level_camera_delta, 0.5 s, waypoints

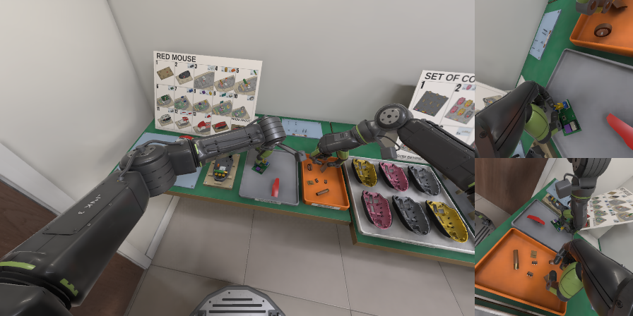R 281 478 396, 1 100 0, -96 1 27, 6, tips 17 32 107, 18 62 108, 6 44 74, -10 40 66, -22 39 60. L 78 516 455, -33 94 1, -45 -15 -88, 2, tips 17 -34 106, 18 -58 107, 7 -44 68, -10 -41 60, -21 -40 54. Base. Head 0 48. Camera 521, 0 74 67, 100 0 0

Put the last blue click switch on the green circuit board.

R500500500500500500499t500500500i500499500m500500500r500500500l500500500 L500503500499500499498t500497499i500503499m500500500r500500500l501500500 B500500500 E499500
